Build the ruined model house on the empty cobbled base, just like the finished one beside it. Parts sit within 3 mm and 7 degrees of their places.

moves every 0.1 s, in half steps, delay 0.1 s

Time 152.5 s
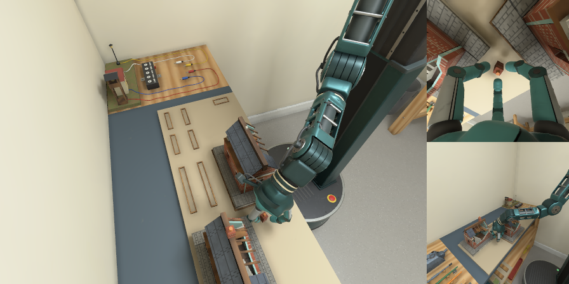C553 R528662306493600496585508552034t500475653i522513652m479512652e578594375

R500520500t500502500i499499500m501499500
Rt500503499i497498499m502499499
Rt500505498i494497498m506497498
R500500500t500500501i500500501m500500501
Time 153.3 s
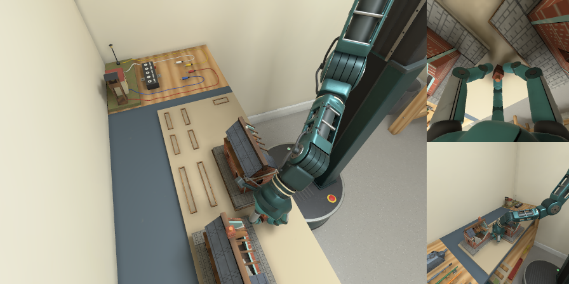C553 R528666306493600495585508552022t500481653i517510653m483510653e577594374

Rt500505500i495497500m504497500
Rt500505500i499500500m500500501
Rt500501499i498499499m501499499
Rt500503498i494496497m506497497
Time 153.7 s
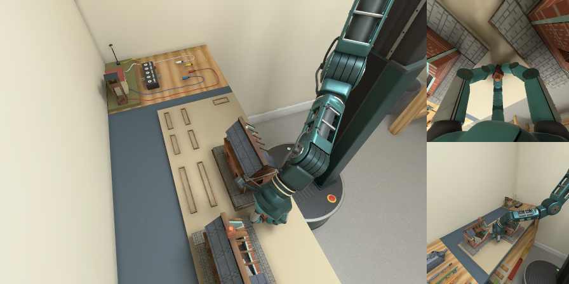C553 R528666306493600495585508552016t500486653i515509653m484509653e577594374

Rt500504497i491495495m510495495
hold
Ri492496496
hold
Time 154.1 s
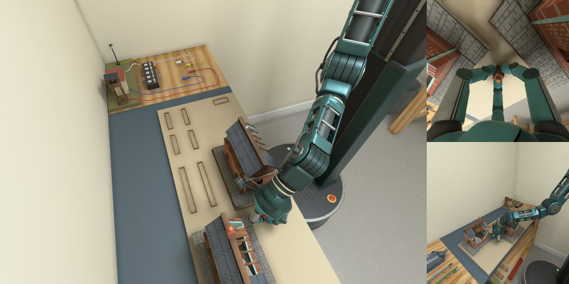C553 R528666306493600495585508552014t500487651i514508652m485508653e577594374

Rt500503499m508496496
hold
Ri492496497
R500496500
R500490500
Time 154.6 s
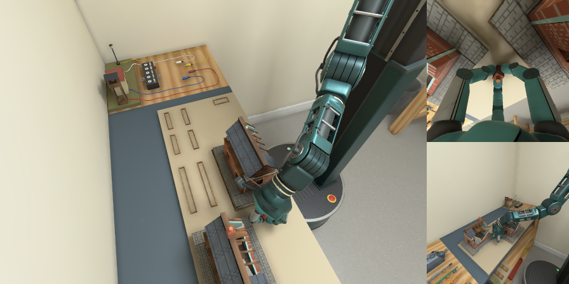C553 R528666306493600495585508552014t500487652i514508652m486508652e577594374

R500480502
R500472500
R500468500
R500472500
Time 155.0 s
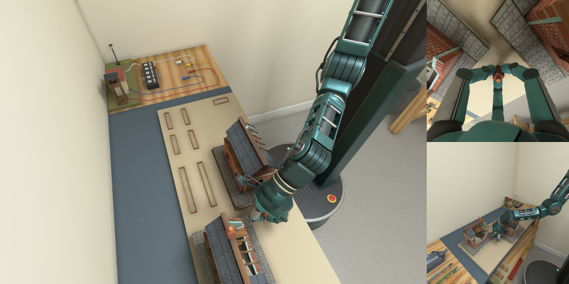C553 R528662306493600495585508552014t500487652i514508653m486508652e578594375

R500480500i492497496m508496496
Ri492497496m508496496
Ri492497496m508496496
Ri492497496m508496496
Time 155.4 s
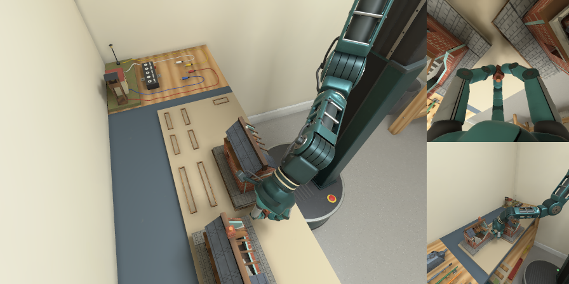C553 R528658306493600495585508552014t500487652i514508653m486508652e578594376

Ri492497496m508496496
R500494500i492497496m508496496
R500486498498502502500i492497496m508496496
R502472498i492497496m508496496
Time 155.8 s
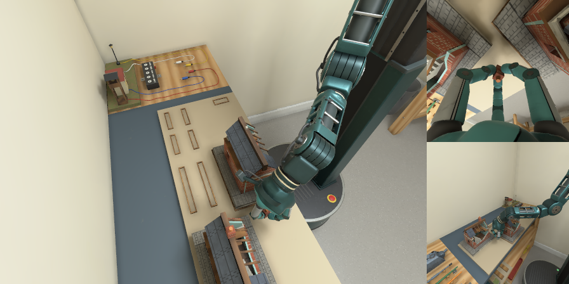C553 R528657306493600495585509552014t500487652i514508652m486508652e578594376

R502452498498504502500i492497496m508496496
R502430498497506505500i491497496m508496496
R498412502495508507500i491497496m508496496
R496402511493510508500i491497496m508497496
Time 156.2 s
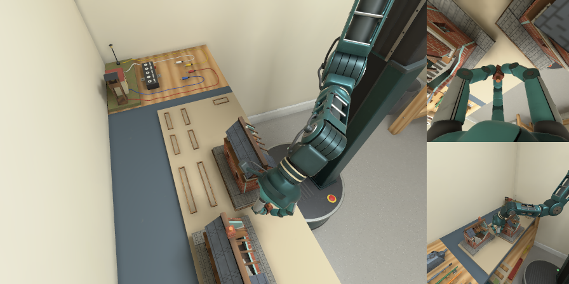C553 R528646306490599493586512549014t500487652i514508652m486508652e579595376

R490396522493510508500i491497496m508497496
R485404538494510509500i491497496m509497496
R482416553493512508500i491497496m509497496
R480438570493510506500i491497496m509497496
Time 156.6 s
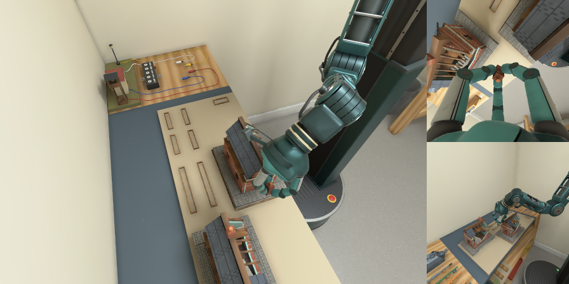C553 R526625311482598489589521541014t500487652i514508652m486508652e580596379

R477460583495508503500i491497496m509497496
R477478597498508498500i491498496m509497496
R479488605503508493500i491498496m509497496
R480494607506508489500i491498496m509497496
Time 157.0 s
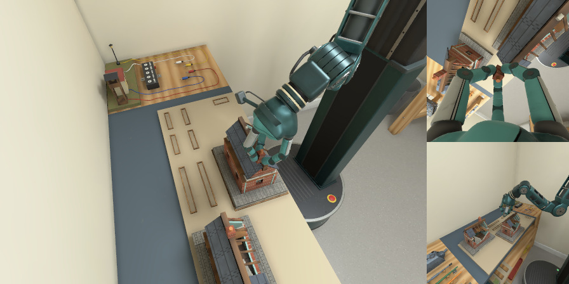C553 R521617330481597486591522535014t500487652i514508652m486508652e581599387

R481496604509508486500t500502499i491498496m509497496
R484498591511506485500i491498496m509497496
R489506574514506487500i491498496m509497496
R491514553512504489500i491498496m509497496
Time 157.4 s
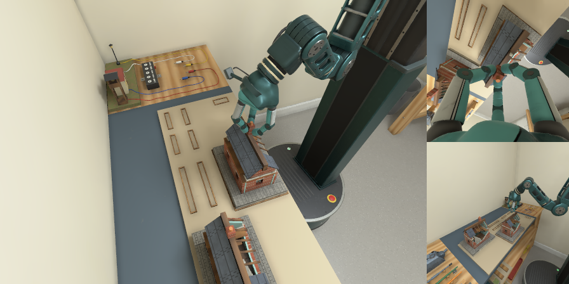C553 R518616350490599493594511531014t500487652i514508652m486508652e581600394

R494516532509504492500i491498496m509497496
R497512515i491498496m509497496
R499506506i491498496m509497496
R500502502502500500500i491498496m509497496
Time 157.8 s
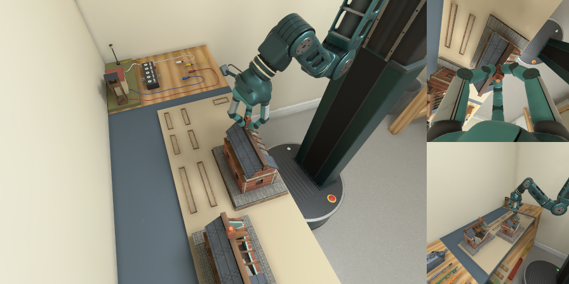C553 R517619357495600498595506529014t500487652i514508652m486508652e580600395

Ri491498496m509497496
Ri491498496m509497496
Ri491498496m509497496
Ri491498496m509497496
R500502500498498500500i491498496m509497496
